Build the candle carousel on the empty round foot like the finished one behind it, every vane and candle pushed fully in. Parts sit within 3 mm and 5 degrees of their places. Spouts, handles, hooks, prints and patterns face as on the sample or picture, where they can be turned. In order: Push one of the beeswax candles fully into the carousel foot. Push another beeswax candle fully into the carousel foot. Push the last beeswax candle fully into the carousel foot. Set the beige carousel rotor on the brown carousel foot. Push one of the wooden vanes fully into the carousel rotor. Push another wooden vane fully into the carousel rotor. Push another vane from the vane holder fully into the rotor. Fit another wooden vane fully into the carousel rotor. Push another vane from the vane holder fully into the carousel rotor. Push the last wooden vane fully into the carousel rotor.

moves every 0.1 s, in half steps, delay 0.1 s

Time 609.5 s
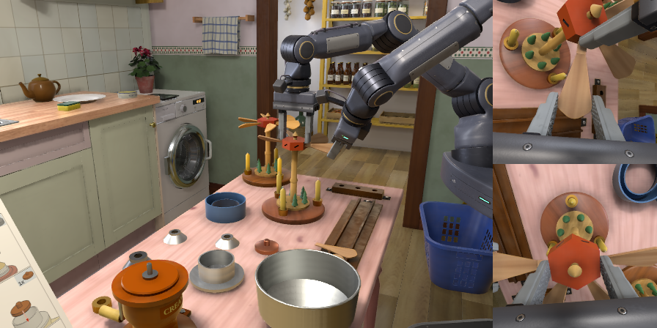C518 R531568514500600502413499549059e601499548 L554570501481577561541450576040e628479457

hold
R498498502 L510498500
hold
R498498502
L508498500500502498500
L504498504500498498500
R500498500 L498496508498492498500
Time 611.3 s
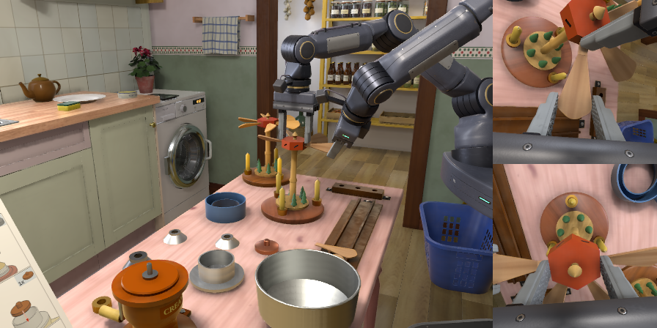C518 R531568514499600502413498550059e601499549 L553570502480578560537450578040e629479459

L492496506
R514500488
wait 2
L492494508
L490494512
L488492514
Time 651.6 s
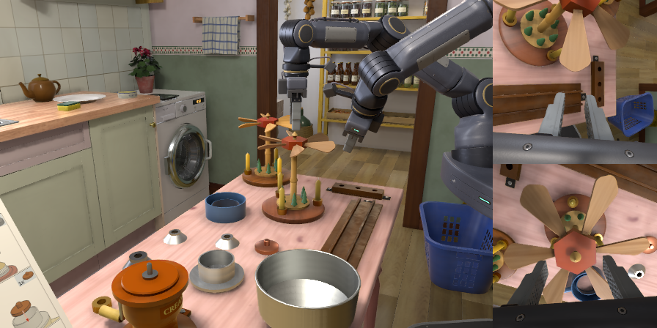C518 R530561515500600500497500400066e598503555 L562567496499582557546450573024e628479457

R504530502e494512508 L486518516488512480500
R502516500 L482514516492508486500e461542541
L486506512496504494500e475528533
L492502510
L496498504
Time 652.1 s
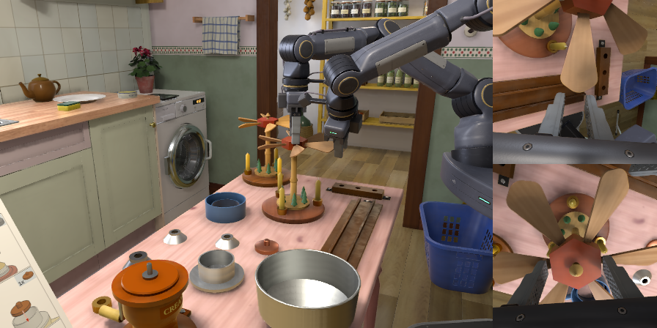C518 R530568515500600500497500400066e598504556 L558571499515586549546450574024e620487465

hold
L502498498500500500500
hold
R502500500500500500460
R502500498500500500460 L502500500
R502500496500500500460 L500500502
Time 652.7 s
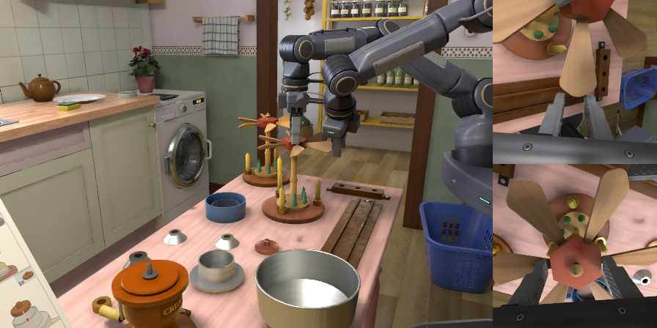C518 R530568515500600500497500400066e598505556 L557571500514586549546450574024e620487466

hold
L500498502
R504498500500500500490 L500498502
R504498500500500500490 L498498502
R502498500500500500490
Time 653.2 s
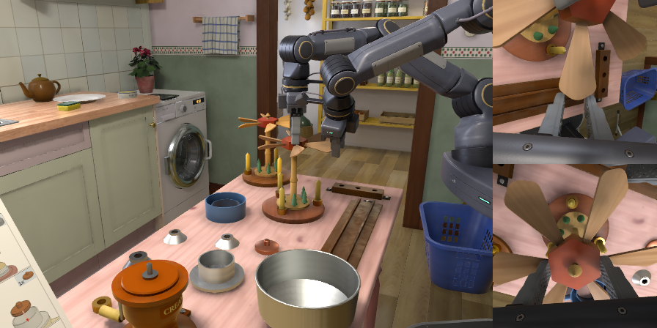C518 R530568515500600500497500400059e597505556 L556571501514586549546450574024e620488466

R504498500 L498498502
R506498498 L496498502
R512498494 L494498504
R516498492 L492498506
R520498490 L490498508
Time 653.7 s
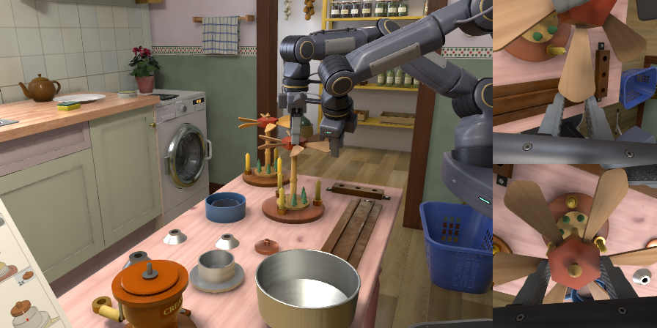C518 R530568515499600500496500400059e598504556 L556571501516586549546450573025e619489466

L488498508
L490496508
hold
R512498490 L494496506
R506498494 L498496502
R500498498 L500498500
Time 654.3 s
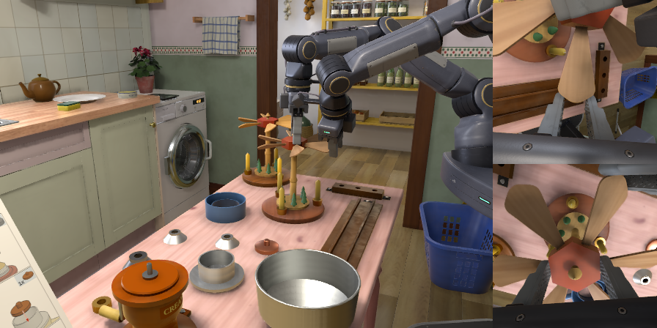C518 R531568515498600501496501400059e598503557 L555571501516586549545450574025e618490467

R498498500 L502498500
hold
hold
hold
L514494490502498502524
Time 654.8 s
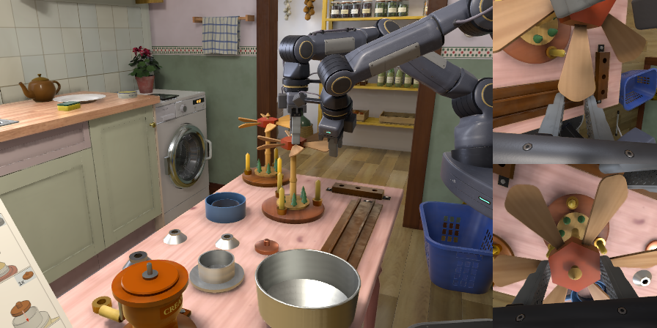C518 R531568515500600500497500400059e598505556 L555571501514586549546450574024e619489467

L526490479504496506500
L529482475508490516500
R504498498500500502500 L525476477515484524500
L523470477517480528500
R504498498 L522470479519480528500
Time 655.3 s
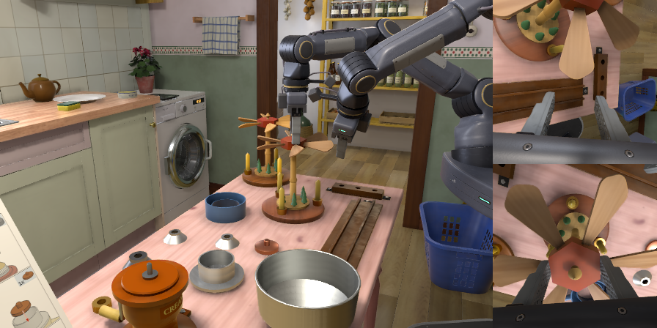C518 R531568515500600500497500400059e598504556 L560568497502583555546450574048e628480461

R504498498500498502500 L518472482517482526500
R506498498 L516476482515484522500
L512482488510488516500
L508490494506494508500
L504496498502498504500
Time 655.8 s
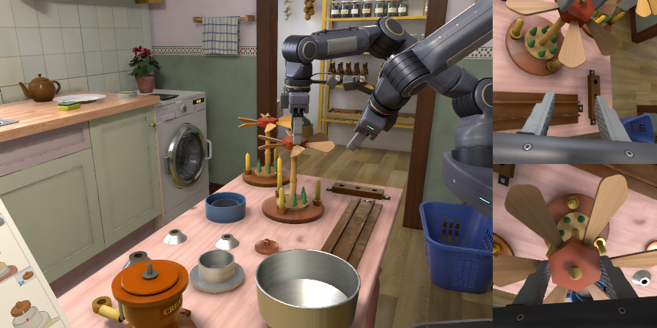C518 R531568515498600501498501400059e598503556 L564562492476573564545450574048e641472448

hold
hold
R502498500498500500510
R502498500498500500507
hold
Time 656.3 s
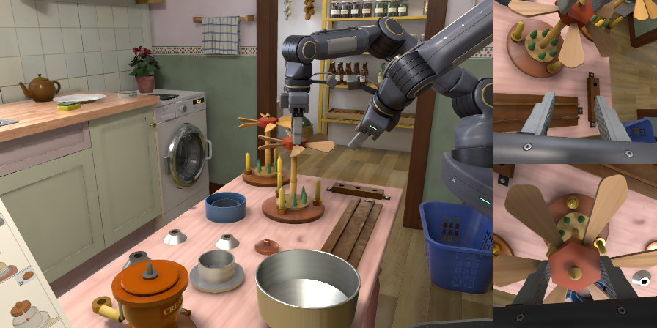C518 R531568515499600501497501400059e598503556 L564561492474572565545450574048e642471447

hold
R502496500
R502484500
R504468502
R512442502
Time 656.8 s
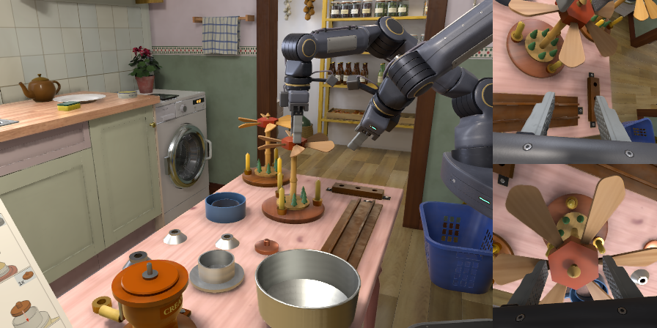C518 R531566515499600500498500400066e598503556 L564561492474572565545450574048e642471447

R518426504
R526430505
R530446507
R524466507
R514482504
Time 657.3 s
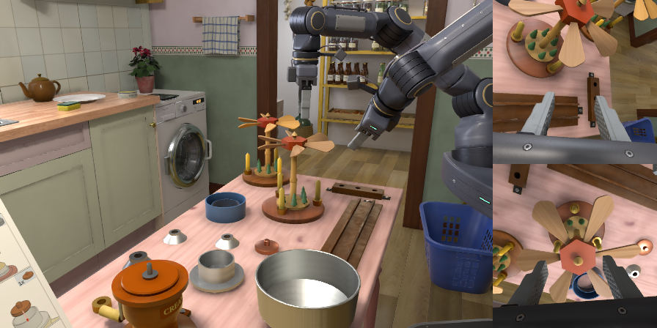C518 R536550516498600500498500400066e603496557 L565561492474572565545450574048e642471447

hold
hold
hold
hold
hold
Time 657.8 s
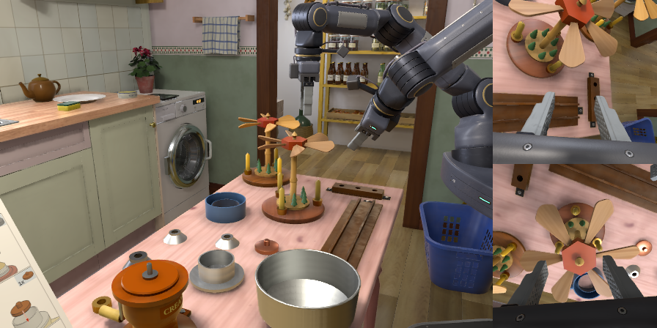C518 R537549516499600500497500400066e604495558 L564561492474572565545450574048e642471447

hold
hold
hold
hold
hold
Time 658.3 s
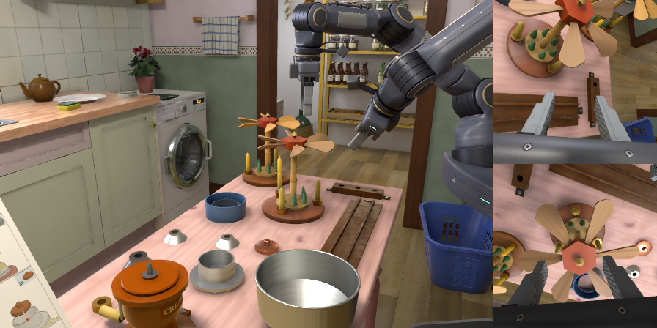C518 R537549516499600500497500400066e604495558 L564561492474572565545450574048e642471447

done
